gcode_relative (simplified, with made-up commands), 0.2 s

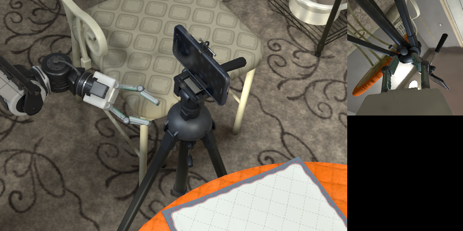R 690 363 753, 96 -27 -3, 25 81 53, 40. Base. Camera 802 -435 1845, -4 59 -81, 99 15 6

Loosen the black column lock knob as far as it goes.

G91 G1 X0.8 Y-0.1 Z0.7
